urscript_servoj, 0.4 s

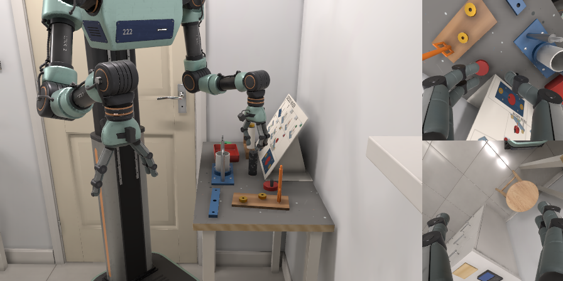R joints 18 20 97 21 -114 -87, 492 -347 293, 0 0 -100, 0 100 0, 126, tips 0 -75 146, 12 74 147, -12 74 147. L joints -7 8 109 8 -103 -3, 377 270 187, -1 0 -100, -99 10 1, 37, tips 0 27 145, 12 -27 146, -12 -28 146. Torso joints 932. Base. Camera 1191 -765 672, -67 66 -34, 71 71 0
servoj([0.3132, 0.3547, 1.6868, 0.3707, -1.9921, -1.5270]) # right
rq_move(0) # right
set_thumb([0.000, -0.075, 0.146]) # right
set_index([0.012, 0.074, 0.147]) # right
set_middle([-0.012, 0.074, 0.147]) # right
servoj([-0.1188, 0.1369, 1.9097, 0.1430, -1.7926, -0.0548]) # left
rq_move(180) # left
set_thumb([0.000, 0.027, 0.145]) # left
set_index([0.012, -0.027, 0.146]) # left
set_middle([-0.012, -0.028, 0.146]) # left
set_torso([0.932])
set_base([0.000, 0.000, 0.0000])

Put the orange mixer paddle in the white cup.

servoj([0.3120, 0.3559, 1.6885, 0.3728, -1.9926, -1.5258]) # right
servoj([0.1963, 0.0497, 1.5651, 0.0520, -1.7628, -0.1024]) # left
rq_move(209) # left
set_thumb([0.000, 0.016, 0.143]) # left
set_index([0.012, -0.018, 0.145]) # left
set_middle([-0.012, -0.019, 0.145]) # left
